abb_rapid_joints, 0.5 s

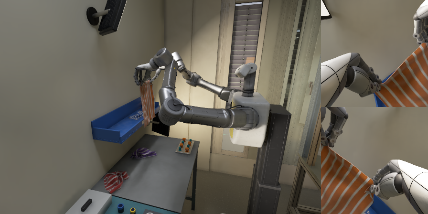R joints 98 45 -51 103 59 -87 62, 693 -23 654, 32 9 -94, 91 24 34, 0, tips 19 55 132, 25 68 135, 7 58 137, -11 57 132. L joints 87 53 -35 107 57 -97 53, 691 172 671, 33 -4 -94, -94 11 -34, 0, tips 17 -43 135, 26 -53 135, 6 -53 136, -11 -52 131. Torso joints 853. Base. Camera 216 1178 831, 31 -91 -28, -95 -32 -1
T_ROB_R: MoveAbsJ [97.6,44.9,-51.3,103.4,59.1,-86.9,61.8], vmax, fine, tool0;
T_ROB_R: g_MoveTo 0.0;
T_ROB_R: Set_thumb [19.4,54.7,132.3];
T_ROB_R: Set_index [24.9,68.2,135.5];
T_ROB_R: Set_middle [6.9,57.8,136.6];
T_ROB_R: Set_ring [-11.4,56.6,131.5];
T_ROB_L: MoveAbsJ [86.9,53.0,-34.9,106.9,57.4,-97.1,53.2], vmax, fine, tool0;
T_ROB_L: g_MoveTo 0.0;
T_ROB_L: Set_thumb [17.2,-42.7,134.7];
T_ROB_L: Set_index [26.0,-53.1,135.4];
T_ROB_L: Set_middle [5.7,-52.6,136.1];
T_ROB_L: Set_ring [-11.2,-51.6,131.4];
Set_torso [852.6];
Set_base [0.0,0.0,0.0];

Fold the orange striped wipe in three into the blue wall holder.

T_ROB_R: MoveAbsJ [99.0,38.5,-53.7,89.4,52.7,-78.5,56.4], vmax, fine, tool0;
T_ROB_R: Set_thumb [20.0,70.0,125.5];
T_ROB_R: Set_index [23.5,56.5,131.8];
T_ROB_R: Set_middle [6.3,48.7,131.7];
T_ROB_L: MoveAbsJ [87.1,51.6,-36.8,95.6,50.9,-87.8,46.5], vmax, fine, tool0;
T_ROB_L: Set_thumb [19.6,-65.7,125.3];
T_ROB_L: Set_index [21.6,-39.5,129.5];
T_ROB_L: Set_middle [5.6,-45.2,132.2];
Set_base [0.1,0.0,0.0];
